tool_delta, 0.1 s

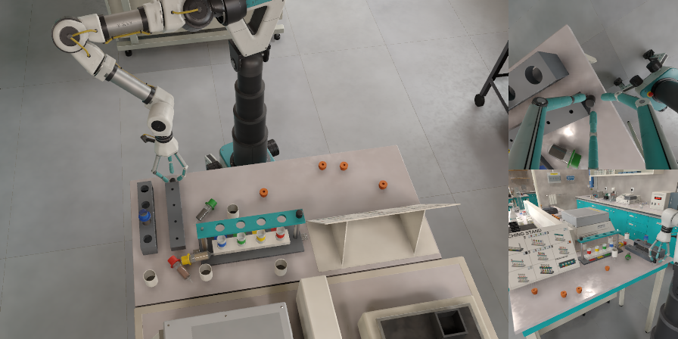R -285 1592 1036, 2 99 -12, 77 6 64, 36, tips 0 -24 199, 21 12 200, -21 12 199. Base. Camera 1624, 1 83 56, 100 -1 0

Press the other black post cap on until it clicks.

R502502514500500500499t500500500i500500500m500499500
